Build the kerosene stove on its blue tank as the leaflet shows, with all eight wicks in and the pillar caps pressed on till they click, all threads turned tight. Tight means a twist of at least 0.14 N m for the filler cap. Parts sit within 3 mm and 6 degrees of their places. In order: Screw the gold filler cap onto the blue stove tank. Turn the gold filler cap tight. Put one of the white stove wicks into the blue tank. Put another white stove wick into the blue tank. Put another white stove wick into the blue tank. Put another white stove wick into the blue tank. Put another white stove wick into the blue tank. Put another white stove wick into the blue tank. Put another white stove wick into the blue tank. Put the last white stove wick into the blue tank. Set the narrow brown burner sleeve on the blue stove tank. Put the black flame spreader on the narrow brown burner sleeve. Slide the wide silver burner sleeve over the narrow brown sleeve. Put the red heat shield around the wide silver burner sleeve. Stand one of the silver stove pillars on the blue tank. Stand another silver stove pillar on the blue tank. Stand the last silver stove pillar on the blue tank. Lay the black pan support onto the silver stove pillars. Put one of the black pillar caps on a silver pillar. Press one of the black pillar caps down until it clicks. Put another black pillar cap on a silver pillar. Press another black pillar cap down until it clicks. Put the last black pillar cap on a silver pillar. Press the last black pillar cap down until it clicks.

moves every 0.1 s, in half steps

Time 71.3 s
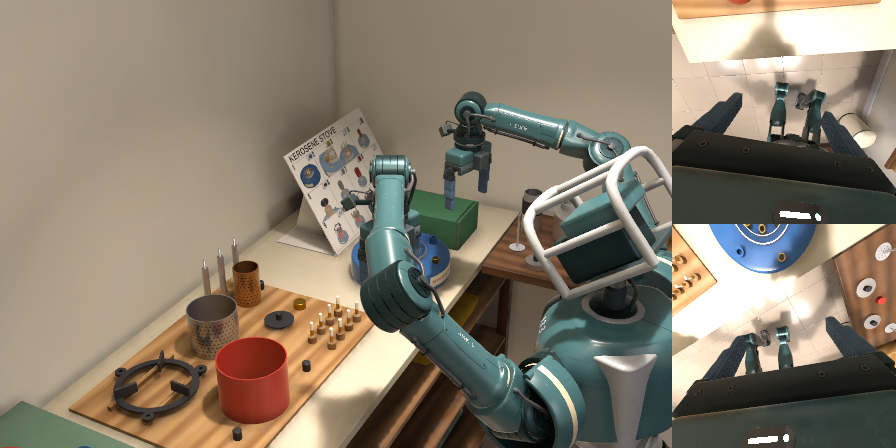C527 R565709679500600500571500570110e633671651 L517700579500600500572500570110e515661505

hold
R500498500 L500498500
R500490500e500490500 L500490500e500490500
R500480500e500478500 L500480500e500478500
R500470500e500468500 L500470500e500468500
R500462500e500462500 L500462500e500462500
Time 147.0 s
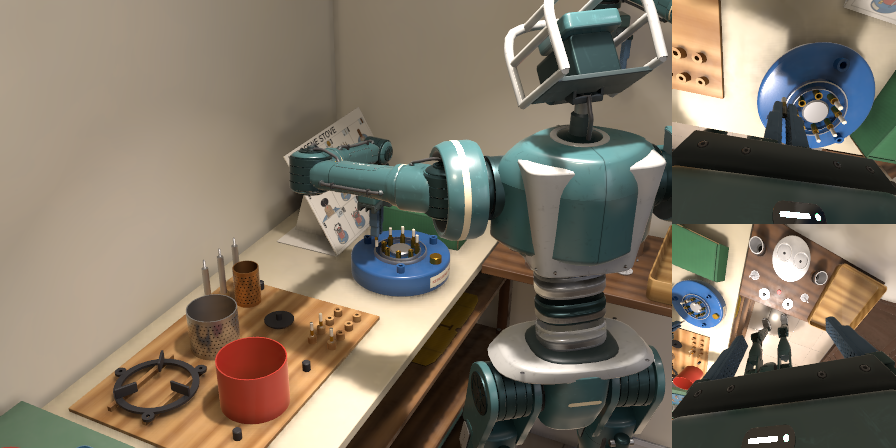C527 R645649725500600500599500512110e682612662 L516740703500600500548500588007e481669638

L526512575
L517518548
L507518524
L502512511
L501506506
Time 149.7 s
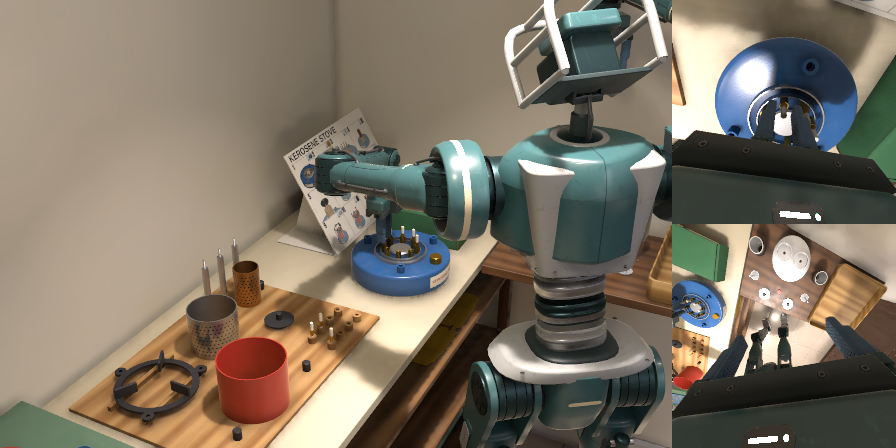C527 R645649725500600500599500512110e682612662 L521751715500600500548500588022e492675649

L500480500
L498460498
L489456482
L478464459e462472468
L462480433
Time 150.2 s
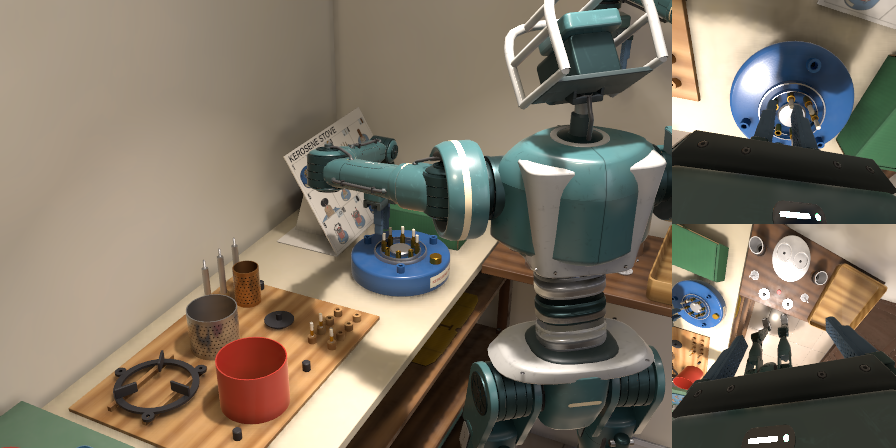C527 R645649725500600500599500512110e682612662 L518743711500600500548500588022e487671645

L452494413
L446506402
L449514400498500500500
L448518402
L448518404
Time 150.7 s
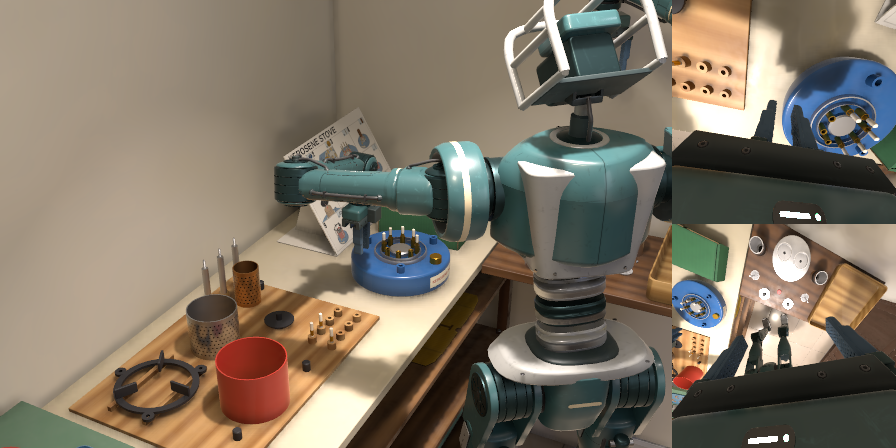C527 R645649725500600500599500512110e682612662 L505744686500600500548500588022e472669622

L446520402
L448522402
L448524402
L448526404
L448528404
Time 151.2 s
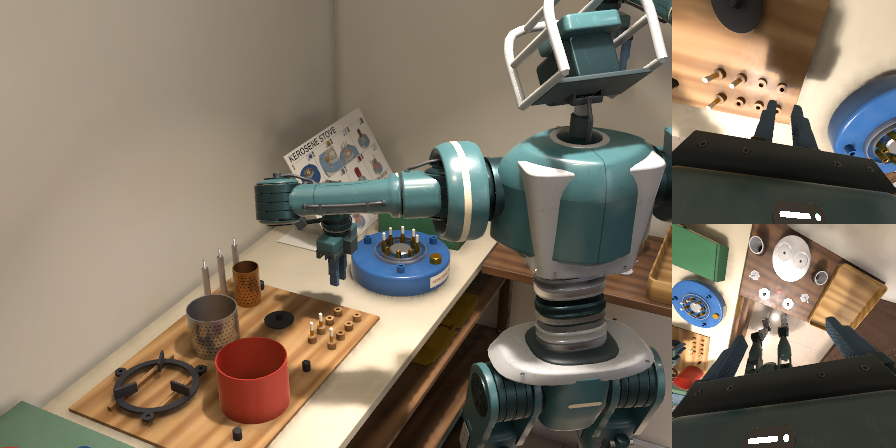C527 R645649725500600500599500512110e682612662 L490750660500600500548500588022e466666595

L451532409
L463538431
L476542454
L488540477
L495532493
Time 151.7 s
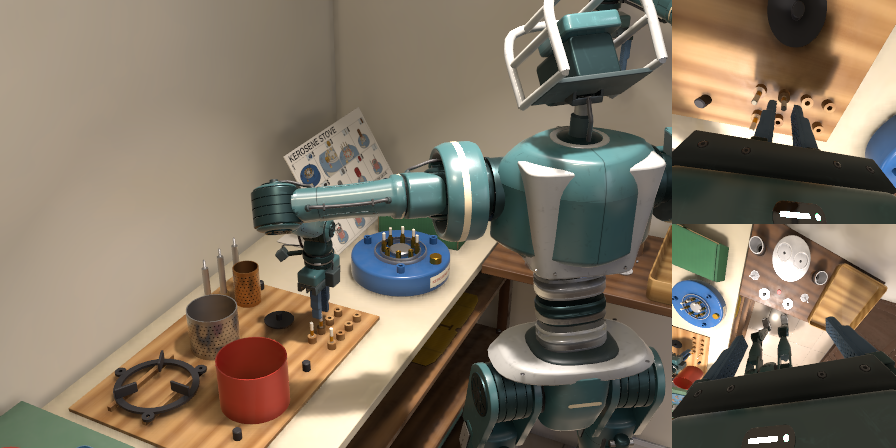C527 R645649725500600500599500512110e682612662 L482760644500600500548500588022e466663584

L500522500
L500514502
hold
hold
hold
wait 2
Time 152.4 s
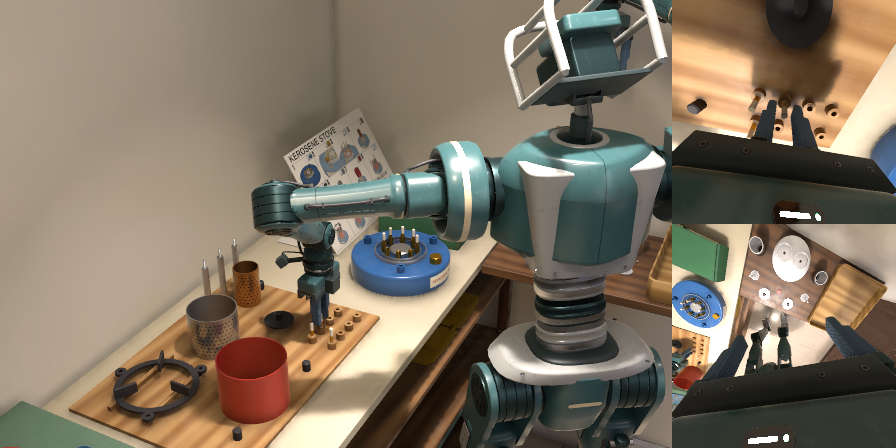C527 R645649725500600500599500512110e682612662 L481764644500600500548500588022e466664586

L500500500500500500485
hold
hold
hold
L500492500
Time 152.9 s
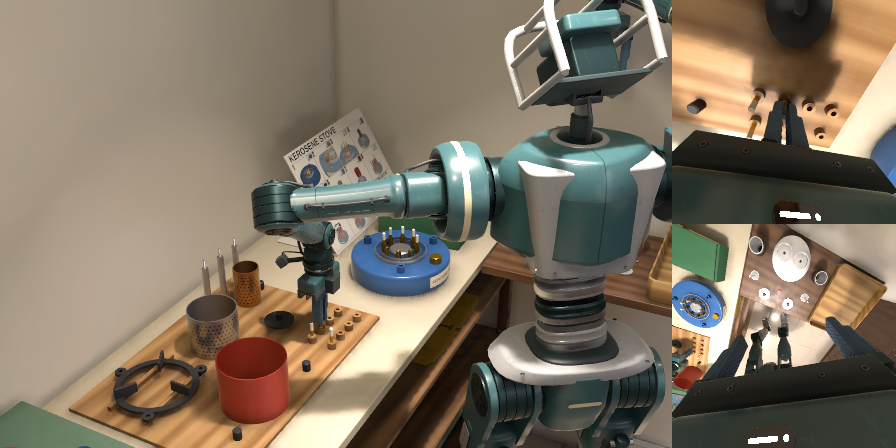C527 R645649725500600500599500512110e682612662 L481763644500600500548500588007e466664586

L500476500500500500497
L505458505
L512446513
L527444528
L543448549
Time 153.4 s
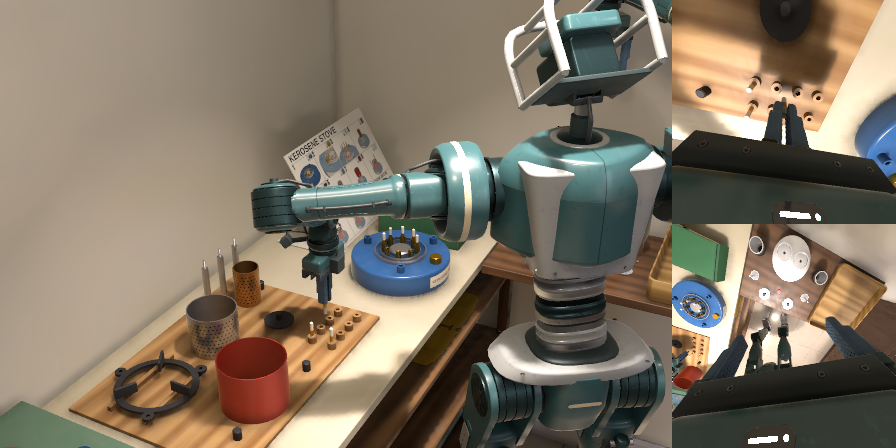C527 R645649725500600500599500512110e682612662 L486751648500600500548500588006e466662583

L558456567
L565464574e495514576
L569472575e503514588
L570476579e507510595
L570484577
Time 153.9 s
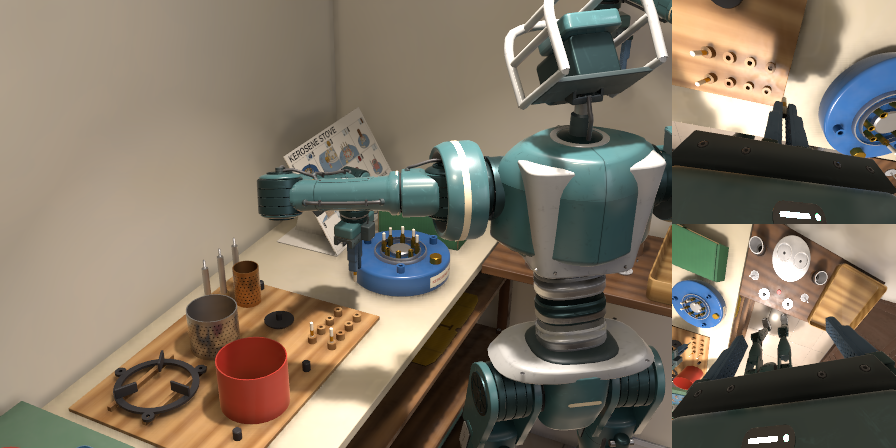C527 R645649725500600500599500512110e682612662 L504743668500600500548500588006e467666603

L568484579
L568486577
L570488577
L572490578
L570492577
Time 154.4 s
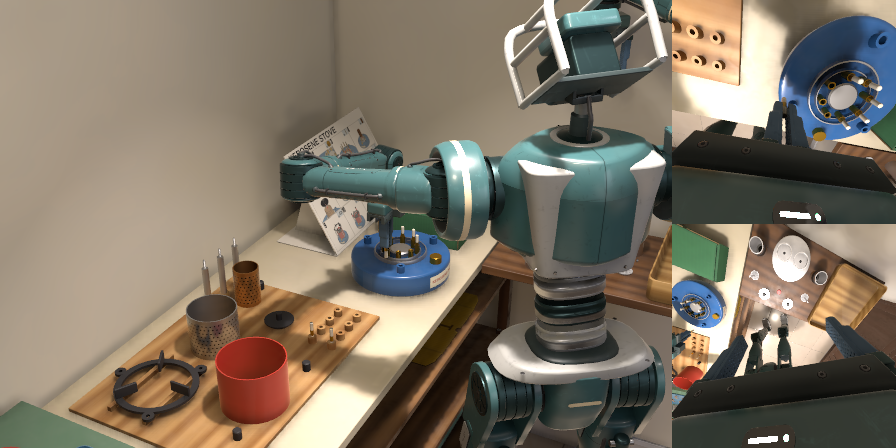C527 R645649725500600500599500512110e682612662 L523740688500600499548501588006e475669629

L568496577e553500584
L567502575
L553510560502502500500
L534518535
L517518518
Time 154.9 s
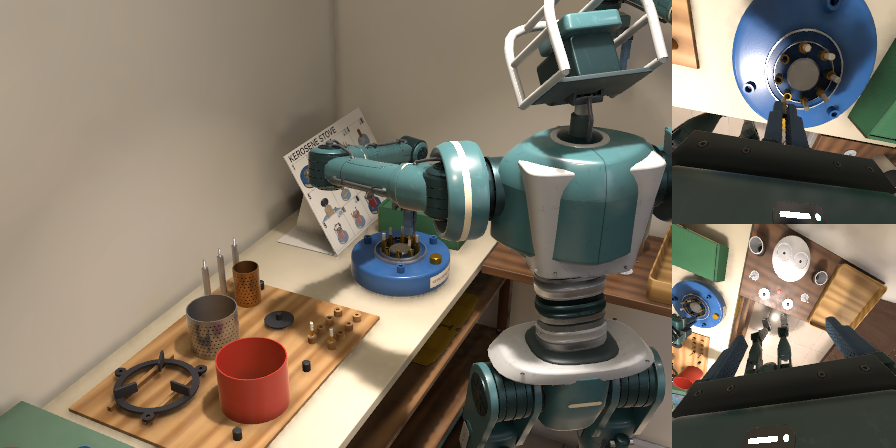C527 R645649725500600500599500512110e682612662 L536741703500600500548500587006e489671647

L508512510
L503506505
hold
hold
hold
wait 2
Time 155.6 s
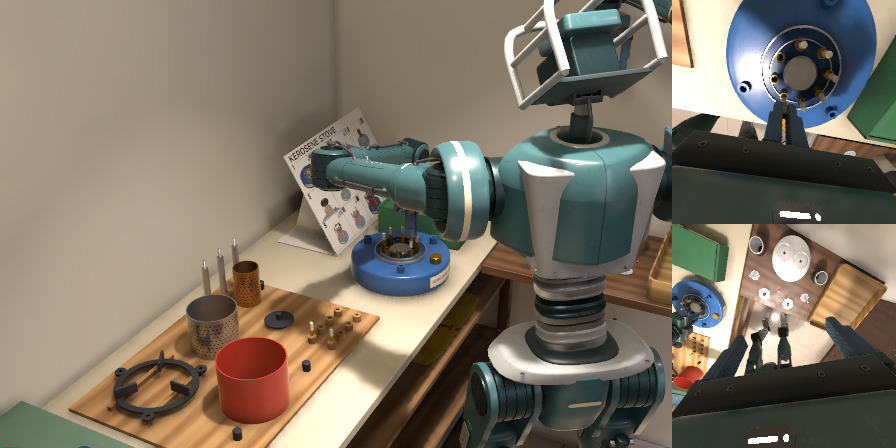C527 R645649725500600500599500512110e682612662 L537743704500600500549500587006e490672648

L500504500
L498508500
L498512500
L500516500
L500522500
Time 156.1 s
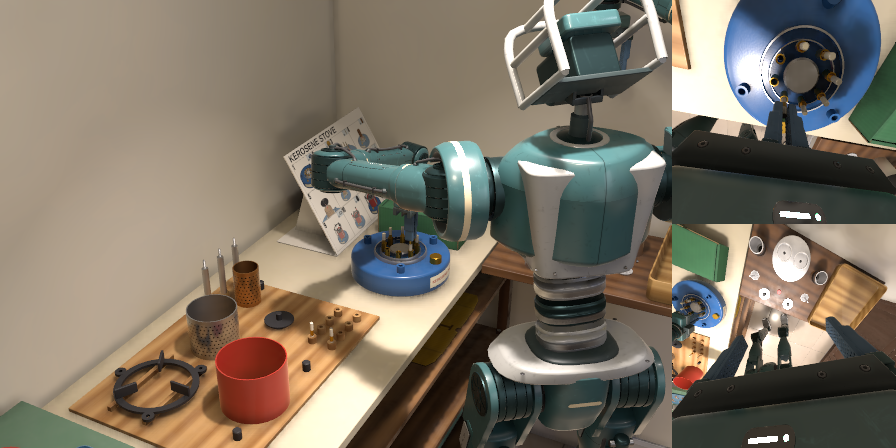C527 R645649725500600500599500512110e682612662 L537745704500600500548500587006e490673648

L500526500
L500526500
L500520500
L500512500
L500506500
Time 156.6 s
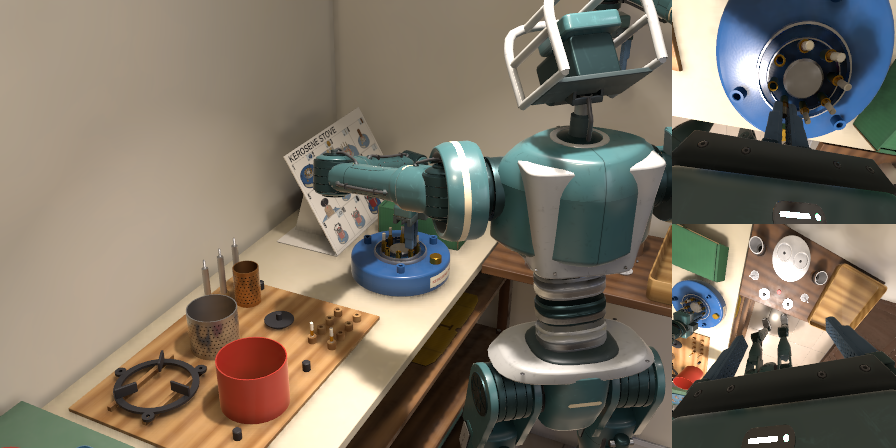C527 R645649725500600500599500512110e682612662 L537751704500600500548500587006e491676648

hold
L500502500
hold
hold
L500500500500500500516
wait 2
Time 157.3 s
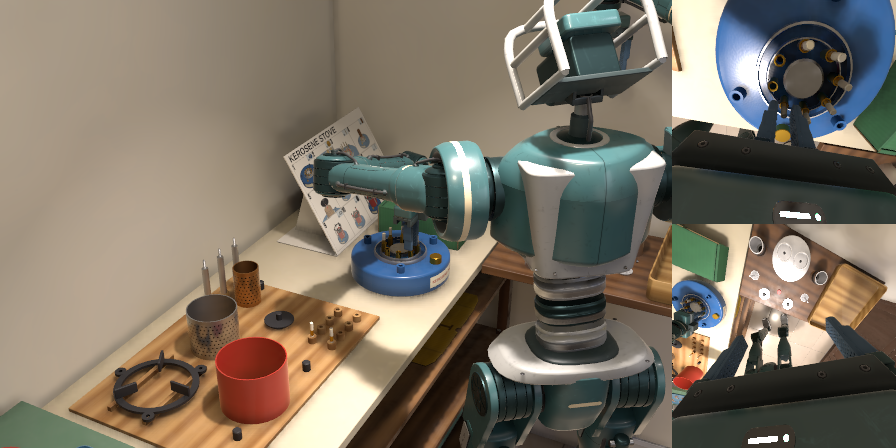C527 R645649725500600500599500512110e682612662 L537751704500600500549500587018e491676648

hold
L500490500
L500470500
L493458493
L484458476
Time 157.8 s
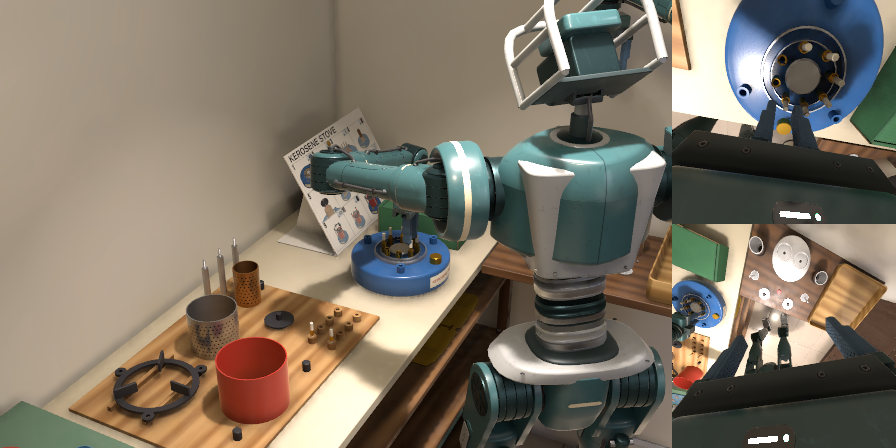C527 R645649725500600500599500512110e682612662 L536745703500600500549500587022e490674647

L471470453
L455486430e447478440
L444500413498500500500e442486423
L441506407e444490413
L441512407
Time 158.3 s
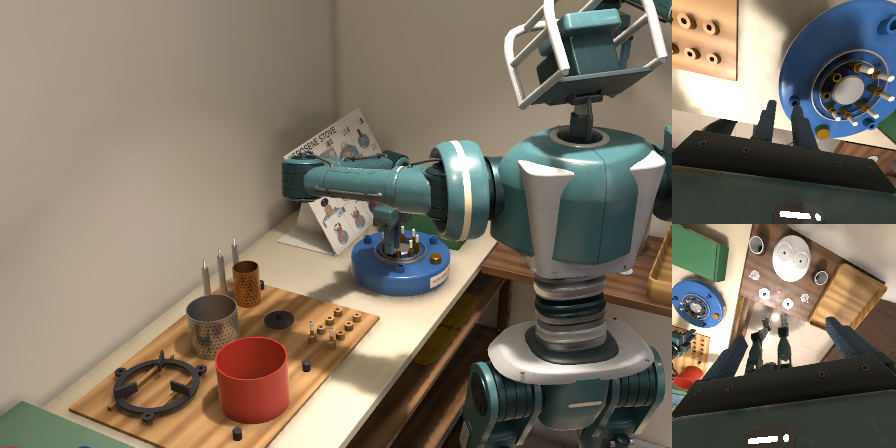C527 R645649725500600500599500512110e682612662 L523743683500600500549500587022e476670630

L441514409
L441516409
L441518409
L441520409
L441520407
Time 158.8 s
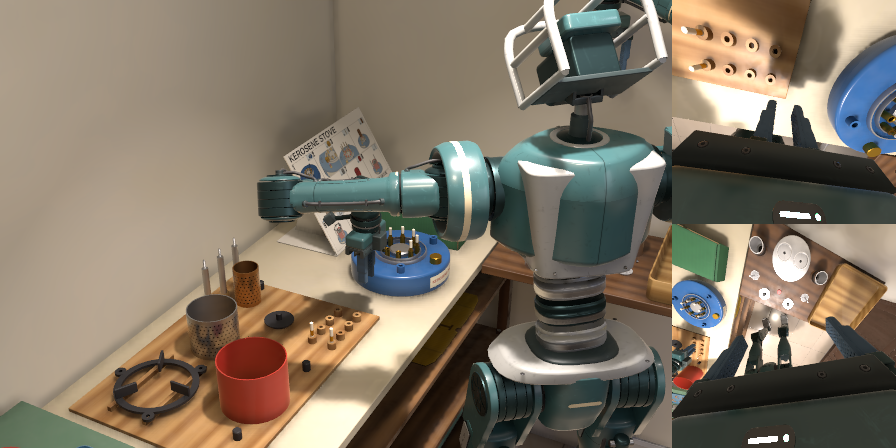C527 R645649725500600500599500512110e682612662 L506747658500600500549500587022e467667603

L443520409
L442522411
L443526409
L444528411
L454532425
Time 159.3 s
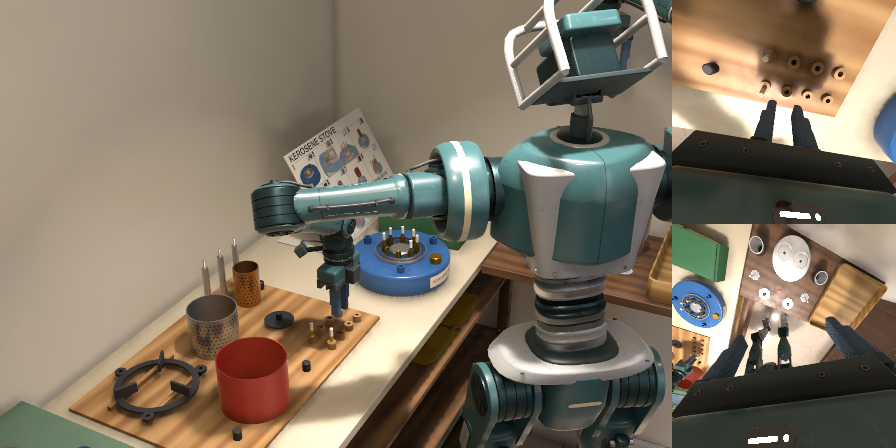C527 R645649725500600500599500512110e682612662 L491754635500600500548500587022e467660577

L465538448
L481540472
L492538490
L500528498
L500516500
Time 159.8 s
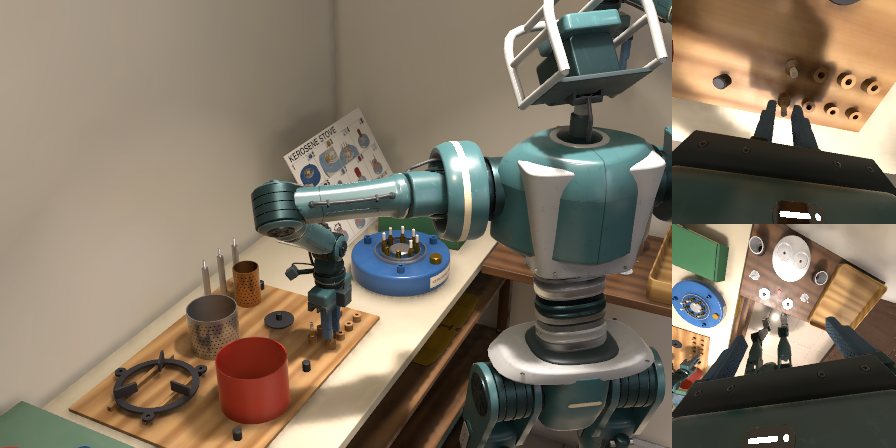C527 R645649725500600500599500512110e682612662 L488763629500600500549500587022e468659576

L500506500
L500502500
hold
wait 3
L500500500500498500484
hold
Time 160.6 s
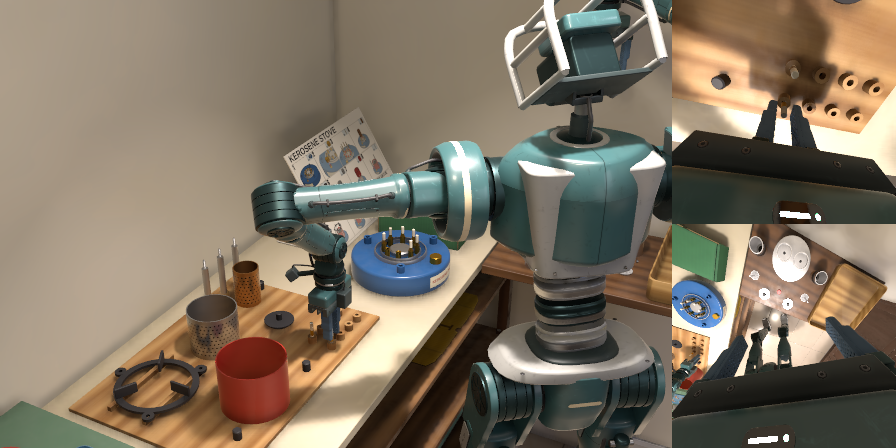C527 R645649725500600500599500512110e682612662 L488764629500600500548500588015e468660576

hold
hold
hold
hold
L500490500
L500474500
